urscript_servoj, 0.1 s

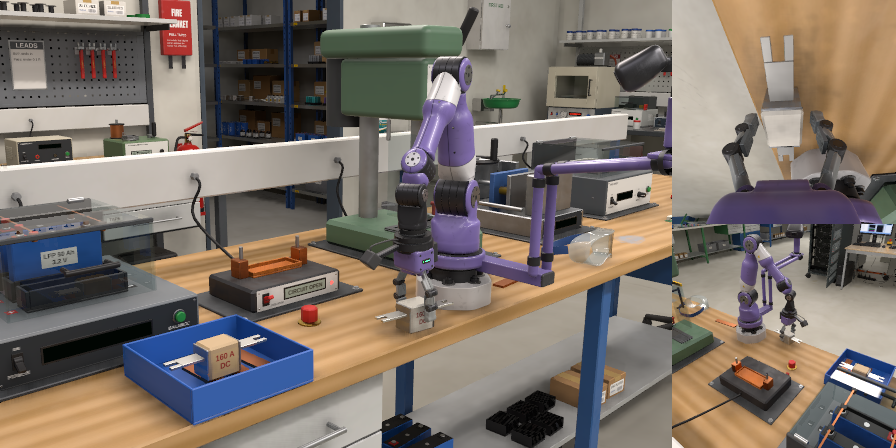R joints -16 5 142 -2 37 24, 178 58 33, -7 1 -100, -12 -99 0, 63. Camera 1073 833 447, -66 -72 -22, -74 67 0
servoj([-0.2734, 0.0842, 2.4769, -0.0375, 0.6481, 0.4177])
rq_move(60)

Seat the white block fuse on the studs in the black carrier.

servoj([-0.2738, 0.0912, 2.4781, -0.0370, 0.6397, 0.4176])
rq_move(185)
